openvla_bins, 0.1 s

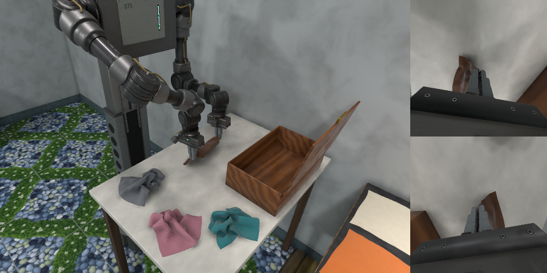R -57 91 1199, 4 83 55, -80 -30 51, 5. L 68 1 1340, 1 85 52, 80 31 -52, 4. Base. Camera 822, 4 -82 -57

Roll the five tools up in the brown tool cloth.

132 125 125 126 130 128 14 132 125 126 128 128 128 0 128 128 128
